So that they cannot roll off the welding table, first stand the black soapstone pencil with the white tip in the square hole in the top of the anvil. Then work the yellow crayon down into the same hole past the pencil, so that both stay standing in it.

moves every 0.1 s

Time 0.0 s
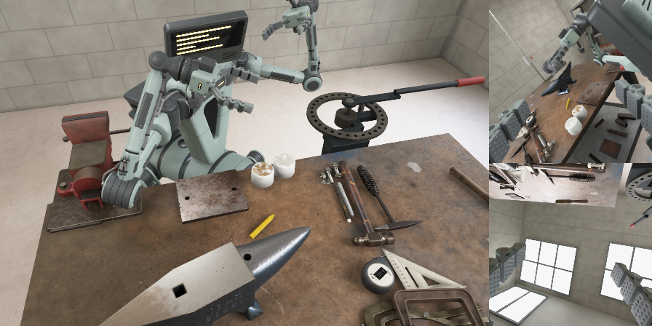C543 R507618438595529489513496599116e420668402 L529618525453507412418534546116e572697590

hold
R500497500 L500497500
R500491500e500491500 L500491500e500491500
R500483500e500482500 L500483500e500483500
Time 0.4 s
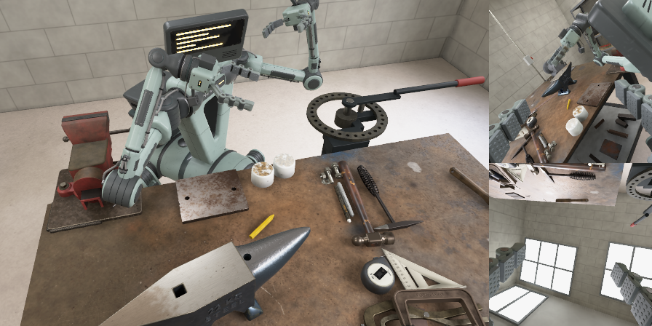C543 R507615438595529489513496599116e420666401 L529615525453507412418534546116e573695590

R499476500e502477500 L499476500e501476500
R500477500e504478500 L500477500e501476500
R501479500e502479500 L501479500e500479500
R500480500e499480500 L500480500e499481500
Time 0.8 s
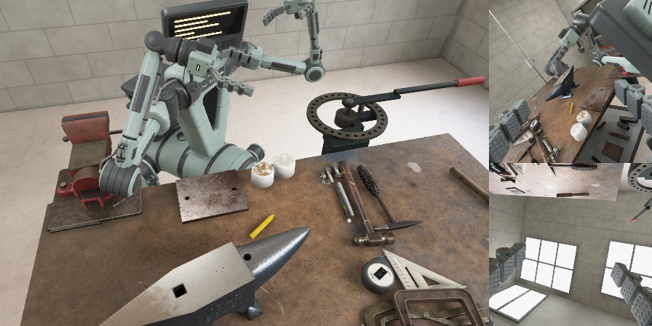C543 R507605438595529489513496599116e422656401 L529605525453507412418534546116e573685590

R500484500e494482501 L500484500e498484500
R500491500e493489501 L500492500e498492500
R500498500e496498500
hold
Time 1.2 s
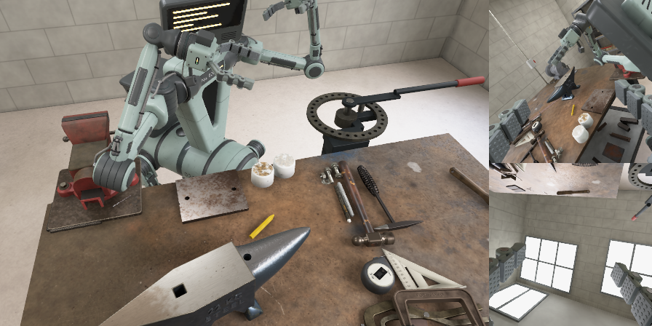C543 R507602438595529489513496599116e419651402 L529602526453507412418534546116e572681590

hold
hold
R504503499501501502500
R509508496502503504460
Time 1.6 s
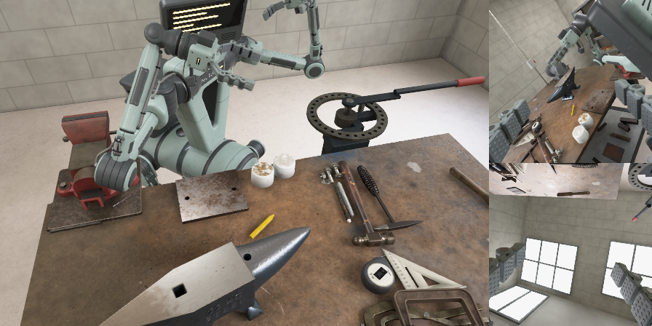C543 R508603438594531488514495599116e420651401 L529601525453507412418534546116e572680590

R516515492504506508460
R521521489507509510460
R525525488508510511500
R526526487507510512500
